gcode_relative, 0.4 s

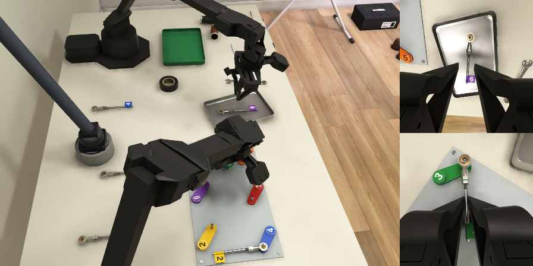R 329 -72 28, -30 38 -88, 80 60 -1, 5. L 421 106 83, -11 -3 -99, -1 100 -2, 24. Camera 204 -652 801, 9 65 -75, 99 -12 1

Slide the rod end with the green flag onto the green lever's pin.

T1 G91 G1 X0.3 Y0.2 Z-2.3 A0.0 B-0.1 C0.0 S0.0
T2 G91 G1 X0.0 Y0.0 Z0.0 A0.0 B0.0 C0.0 S23.6
